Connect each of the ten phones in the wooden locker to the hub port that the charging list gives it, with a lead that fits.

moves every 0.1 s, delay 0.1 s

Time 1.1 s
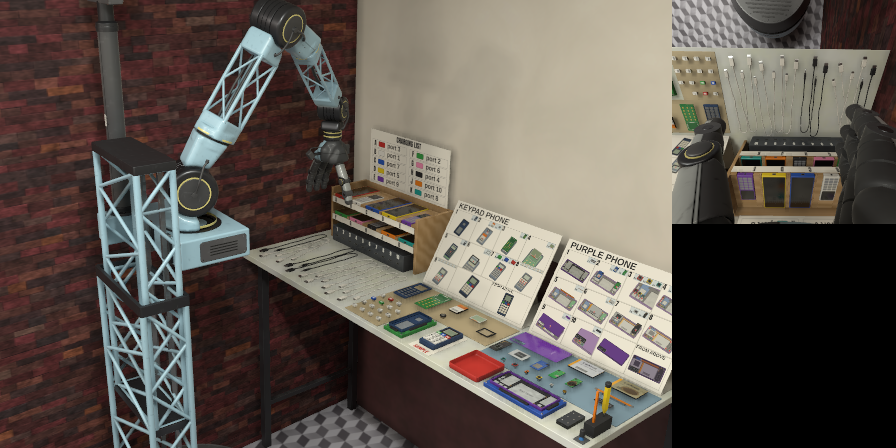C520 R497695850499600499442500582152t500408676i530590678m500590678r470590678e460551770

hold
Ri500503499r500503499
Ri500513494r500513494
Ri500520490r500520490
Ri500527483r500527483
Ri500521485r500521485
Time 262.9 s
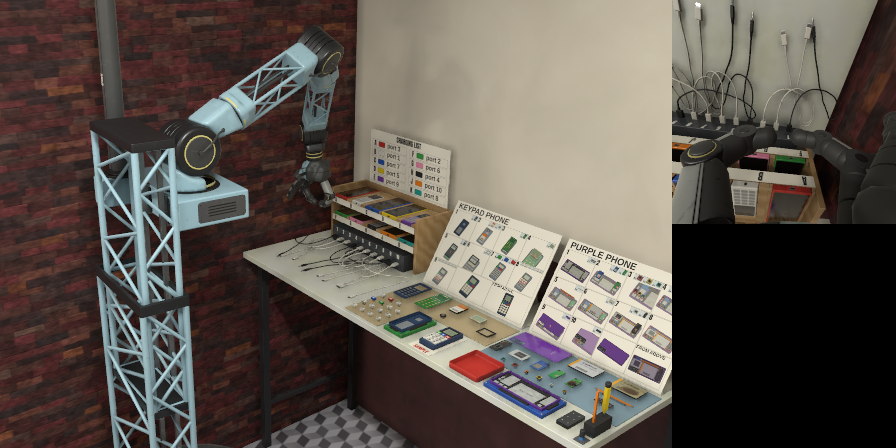C520 R484726904507600504429502570017t500479658i530624657m500519660r470625657e486577818

R478541471469488518500e495558535
R479543475472492525500e493563533
R483543478479497530500e497567526
R487543482486501532500e502571518
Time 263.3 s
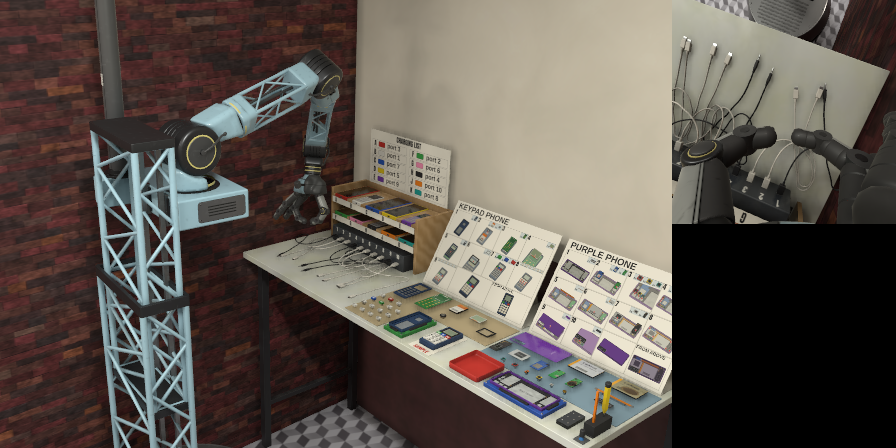C520 R474743891483592464416506554017t500479658i530624657m500519660r470625657e485604831

R490540488492503525500e498559515
R491536493496502513500e495542511
R492525498e494524509
R496516498e497511503
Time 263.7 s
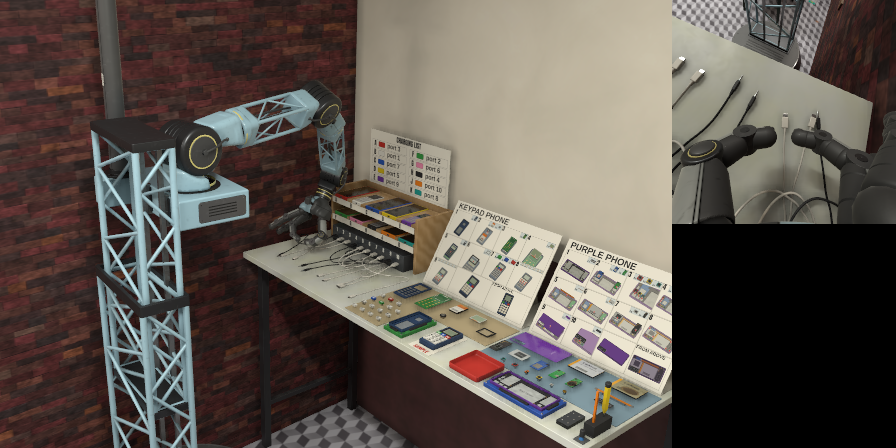C520 R469758887458579456418487556017t500479658i530624657m500519660r470625657e484623836

R499508499
R500505499
R499503500
hold
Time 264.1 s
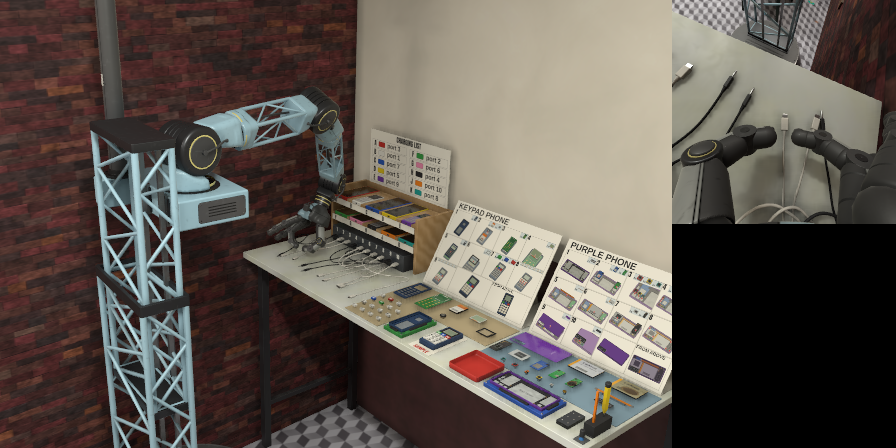C520 R468761886458579456418488556017t500479658i530624657m500519660r470625657e484624836

hold
R500500500
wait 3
R497506498500500501500
R493512496
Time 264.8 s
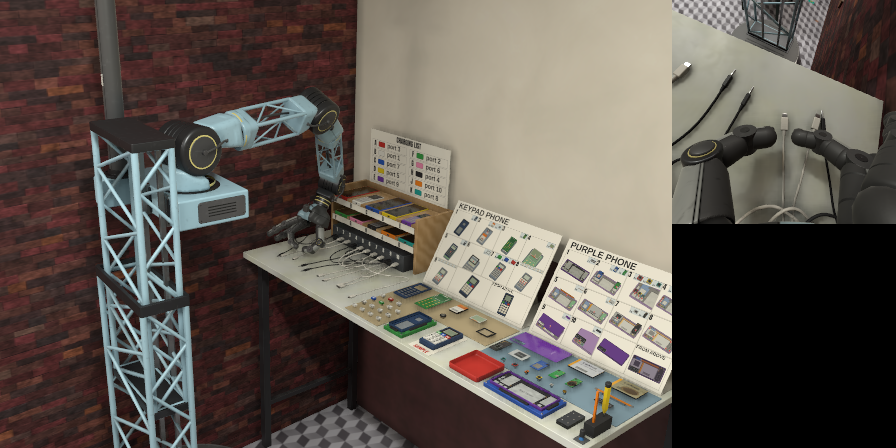C520 R468762886458579456418488556017t500479658i530624657m500519660r470625657e484624836

R493515496
R496512498
R499509499
R500507499t500502500m500498500
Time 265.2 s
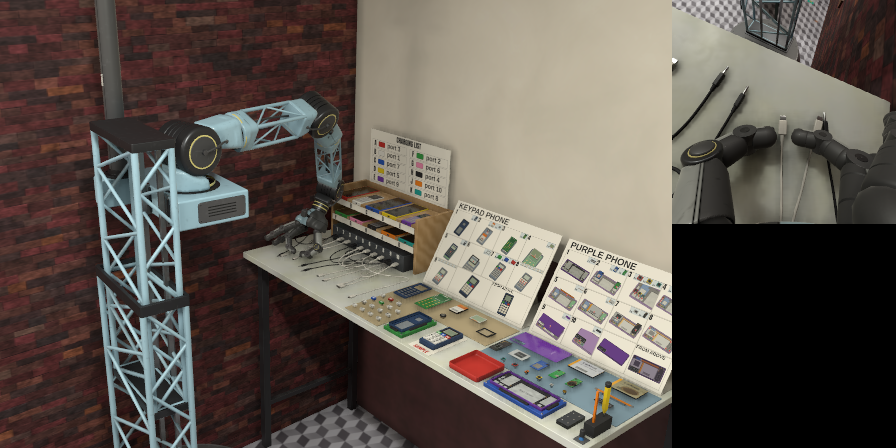C520 R466766885457579456418487556017t500479658i530624657m500519660r470625657e483628837

Rt500505501m500495500
Rt500504501
Rm500495500
Rt500502501m500495500
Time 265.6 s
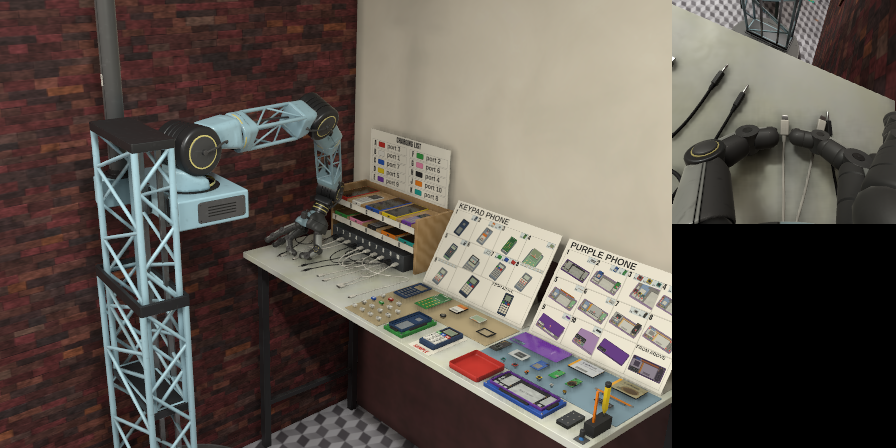C520 R466768885458579456418487556009t500483657i530624657m500515660r470625657e483629837

Rt500502501m500495500
Rt500503501m500495500
Rt500499500i500500501m500498498r500499501
Rt500501499i500497503m500494496r500495504
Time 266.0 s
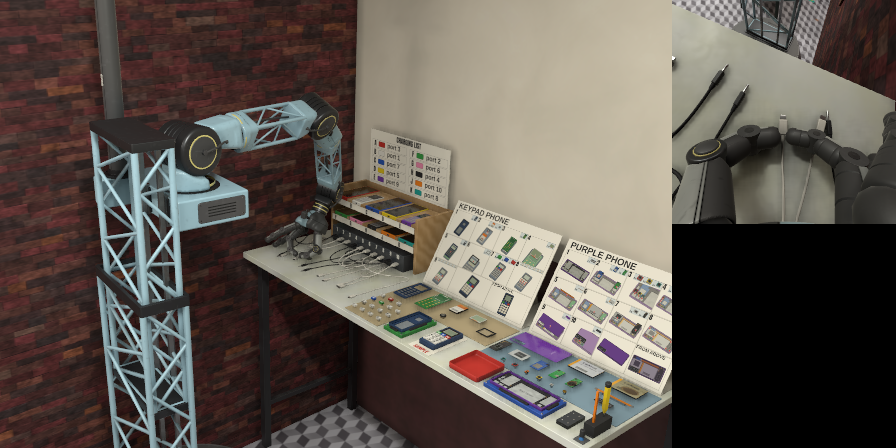C520 R466767885458579456418487556005t500484657i530624657m500512661r470625657e483629837

Rt500504498i500493506m500491494r500493506
Ri500493506r500492506
Rt500505498i500492506m500490495r500492506
Ri500492506r500492506
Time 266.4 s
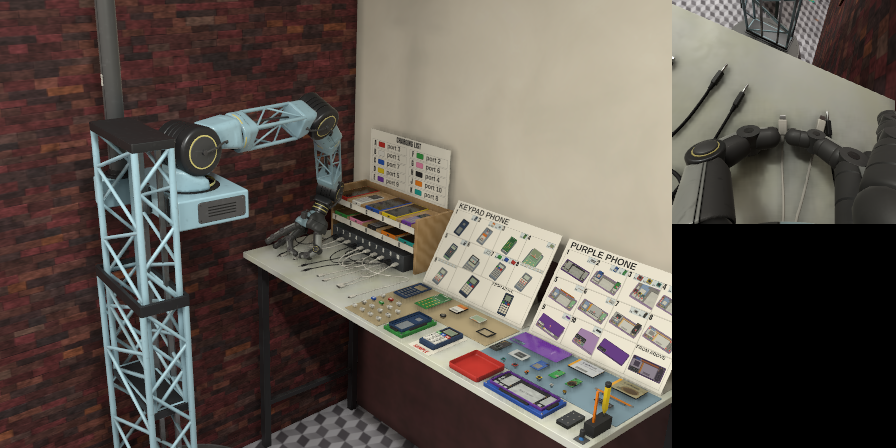C520 R466768885458579456418487556005t500483657i530619662m500511660r470619661e483629837

Ri500492506r500492506
Ri500492505
Ri500492505r500492506
R499502499t500508496i500492505m500487492
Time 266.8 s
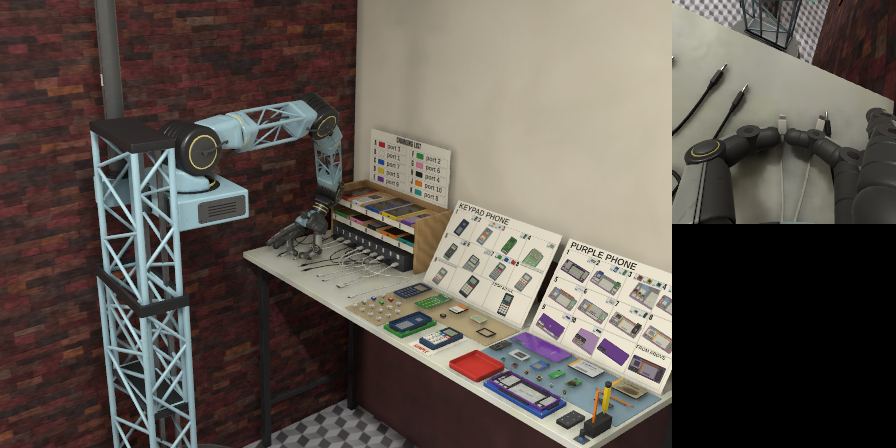C520 R466767885457579457418486556005t500483657i530608669m500511660r470617663e484629837

R500501500500500500500t500509496i500492505m500485491
R500499500i500493503r500492505
R500498499t500510496i500496502r500492505
R500497499i500497501r500492505
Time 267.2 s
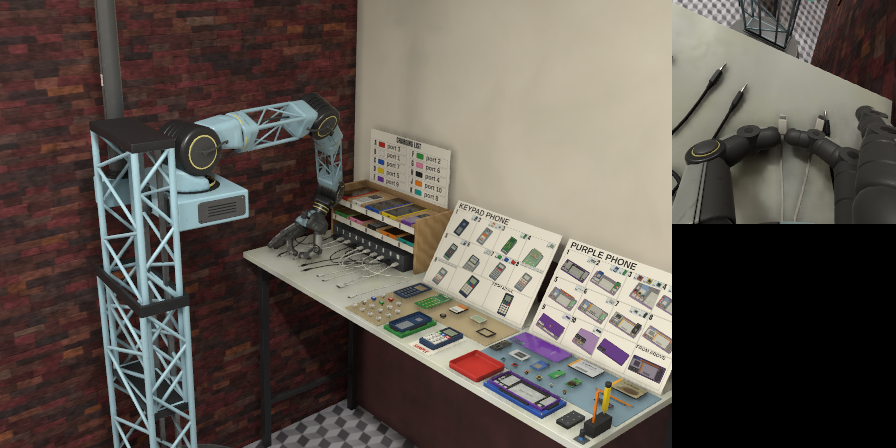C520 R466767886457579457418486556004t500483658i530598675m500511660r470614666e484628836

R500496499i500496501r500492505
R500495500t500510494i500497501r500492505
R500494500i500498501r500492505
R500495500t500508495m500487493r500492505
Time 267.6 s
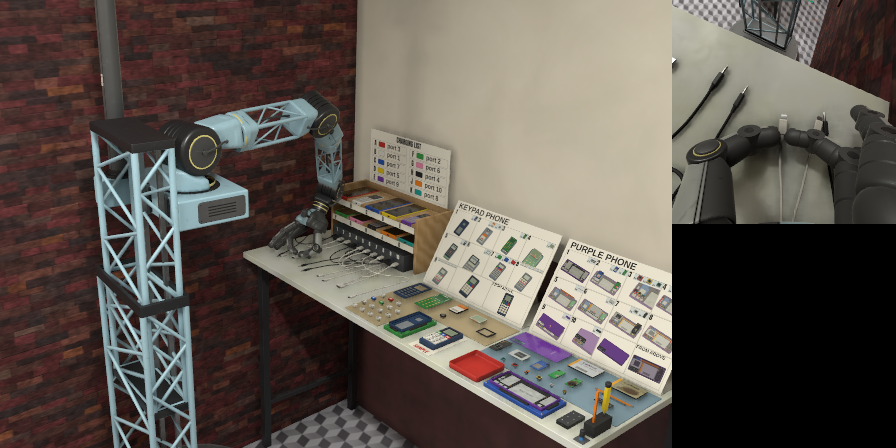C520 R466766885457579457418486556004t500483658i530595676m500511660r470607670e484627836

Rt500506496i500499501m500492496r500491504
Rt500505497m500493497r500494503
Rr500495502
Rt500506496m500491495
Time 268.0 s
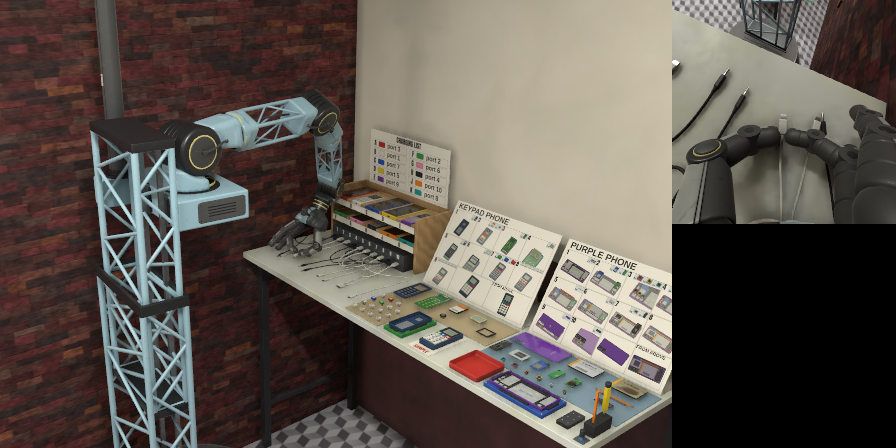C520 R466764886457579457418486556004t500484658i530594677m500511661r470598675e484626836

R500498499500501499500t500507496i500500499m500489494
R501490500500507497500t500508495m500488493
R501480501501515493500t500509494m500486492
R502474504502529487500t500508495i500501500m500488493
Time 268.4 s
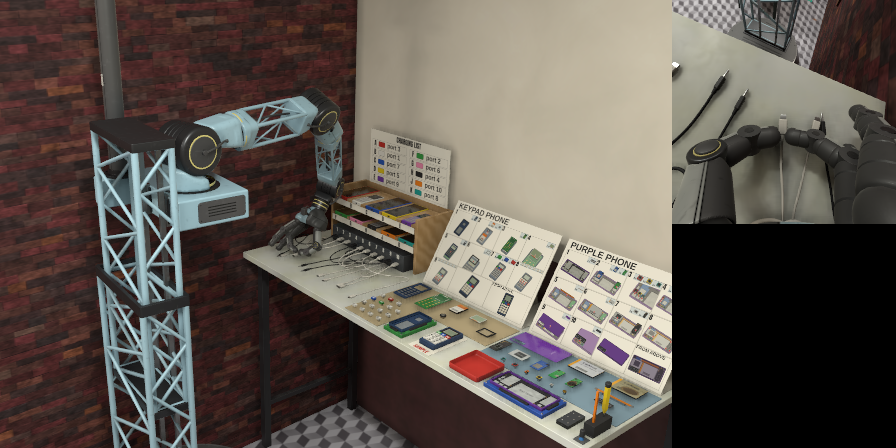C520 R466762886457580459422488561004t500484658i530594676m500511661r470595676e485620835

R502474505502541483500t500509494m500486492
R504476507502548483500t500510494m500485491
R504478508501550485500
R504481509501551487500
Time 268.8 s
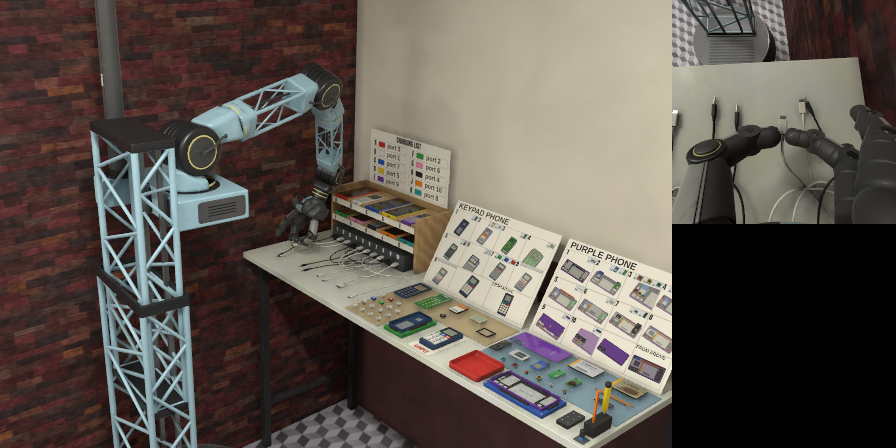C520 R467753889460590484465501594004t500484658i530595676m500511661r470595676e484596829

R504483511501552489500
R504485512501552491500
R505487512501552493500
R506489513502552495500
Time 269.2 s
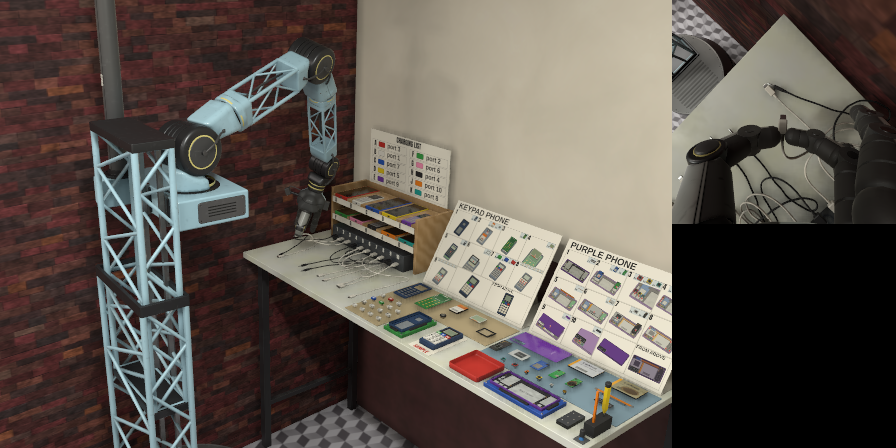C520 R469747893473596509536501593004t500484658i530595676m500511661r470595676e476580829

R506490515503552496500
R507491516504552496500
R507492517505552497500
R508493518506552497500
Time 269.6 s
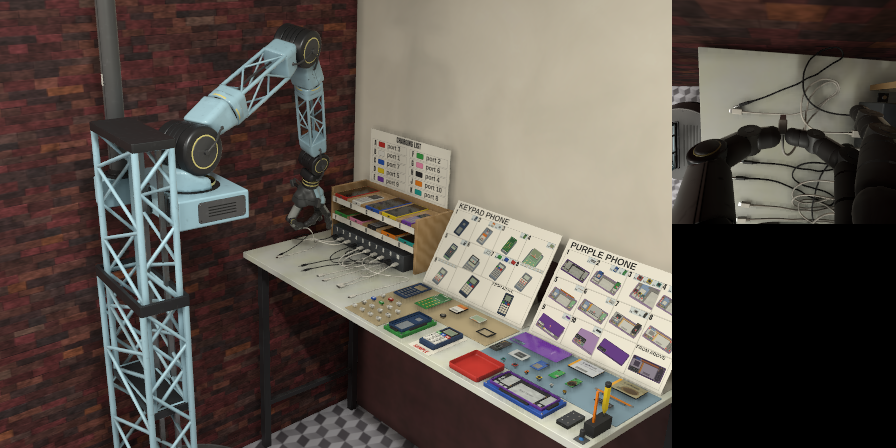C520 R473743900492596526589495546004t500484658i530595676m500511661r470595676e465572833

R509494519508552497500
R509496521510551497500
R511498522512551496500
R514500524514550495500e468513523
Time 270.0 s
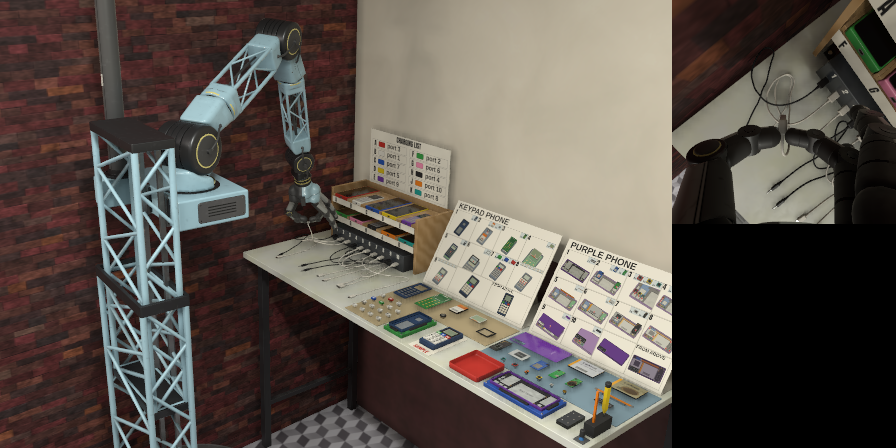C520 R477741906514593533598491483004t500484658i530595676m500511661r470595676e454570839

R516502526516549494500e474520523
R518505526516543493500e483526521
R520506526514535493500
R523508525509521495500
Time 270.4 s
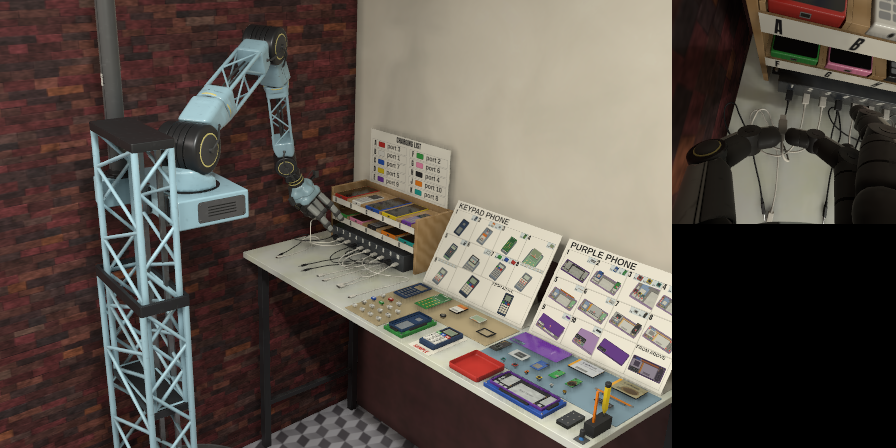C520 R485741916543585532566495425004t500484658i530595676m500511661r470595676e444577847

R524508525
R519506518
R511503511
R504501505
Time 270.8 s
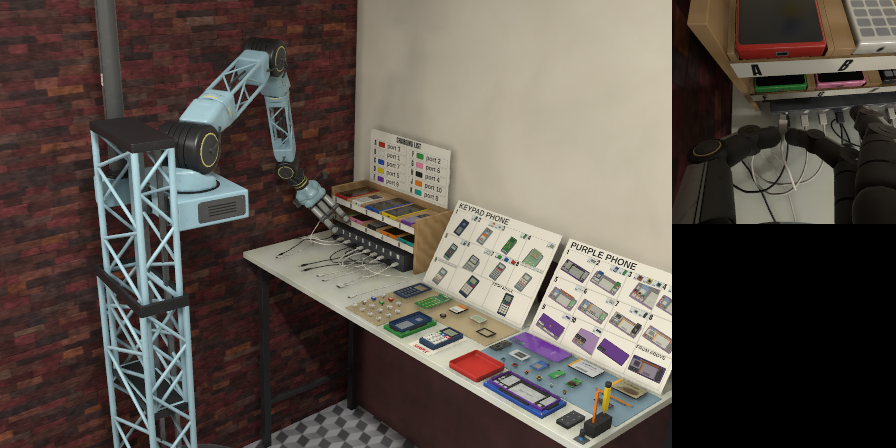C520 R494744925552580529550499413004t500484658i530595676m500511661r470595676e444586851

R503500503t500507495i500499500m500490495r500499500
Rt500505496m500494497r500499501
R502499501
Rm500493496
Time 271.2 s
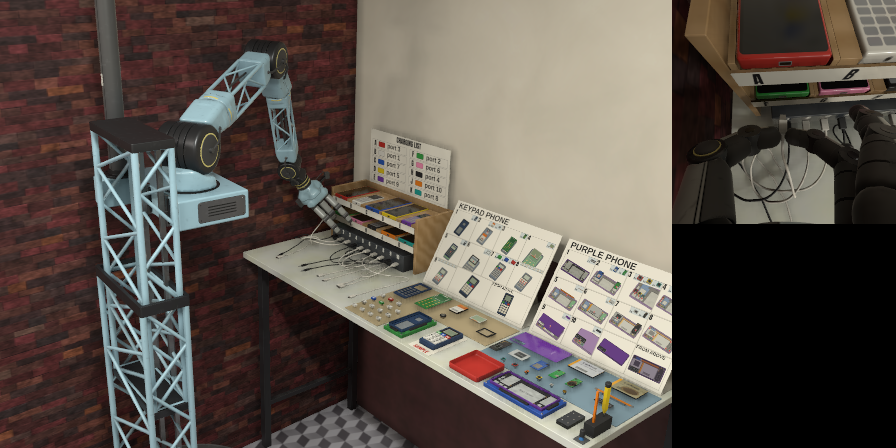C520 R496744926552580530551499414004t500484658i530594677m500512661r470594676e444587852

Ri500501500
hold
hold
R507500505499502499500
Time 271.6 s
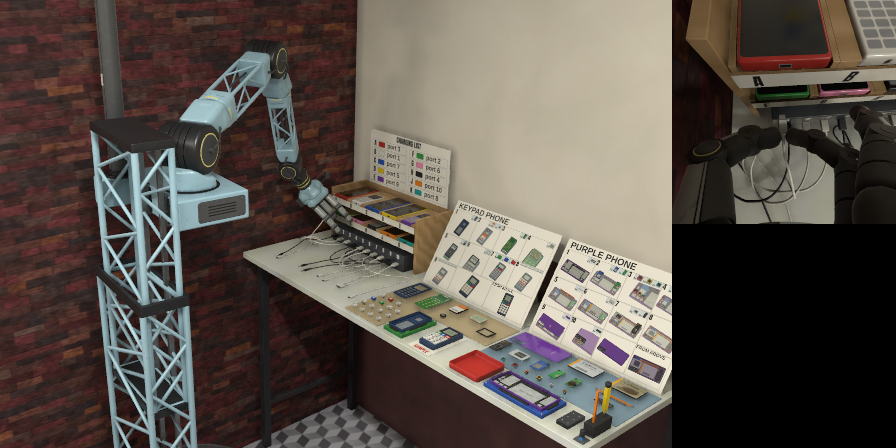C520 R496744926552580530551499414004t500484657i530595676m500512661r470594677e444587852

R513500510498504498500
R513501510
R508501506
R504501502499501500500
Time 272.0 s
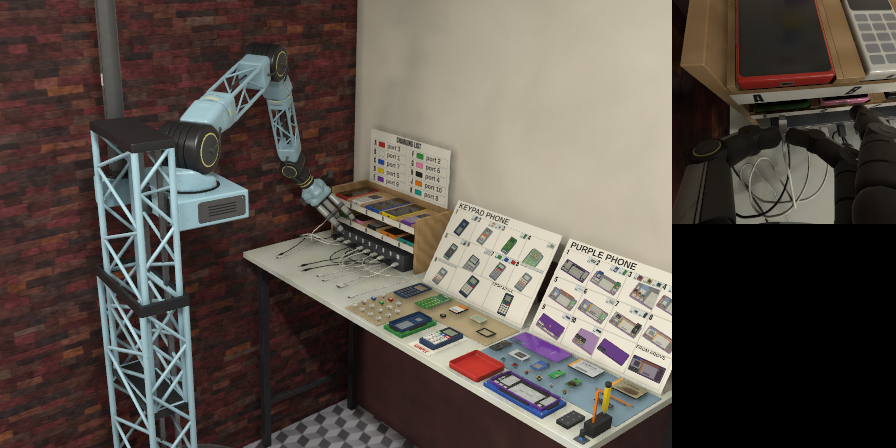C520 R500744929554580526548496412004t500484657i530595676m500512661r470594677e444590853

R503500502
R501501501500500500500
R501499500
hold
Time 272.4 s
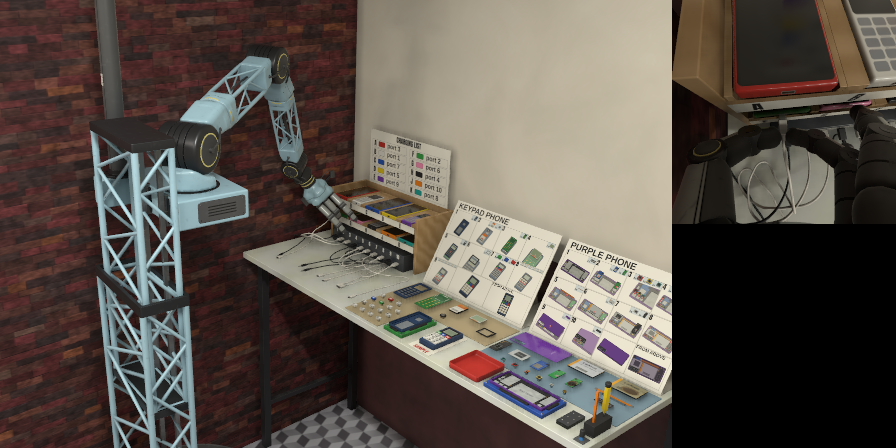C520 R501744929555580525547496412004t500485657i530594676m500512661r470594677e445591853

R500498500t500503498m500492495r500500499
R501498501
hold
R503498502
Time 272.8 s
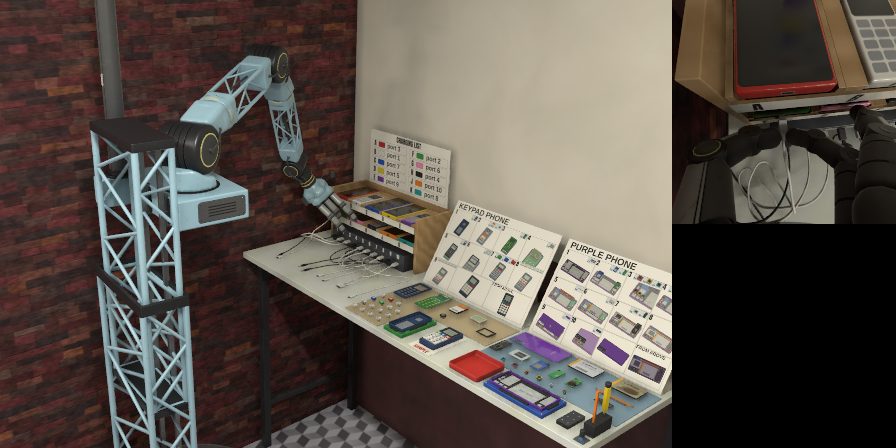C520 R501744930555580526547496412004t500484657i530594676m500512661r470593676e445590853

R504499503
Rt500504498m500491495r500501500
Rt500505498m500490494
Rt500506497m500488493
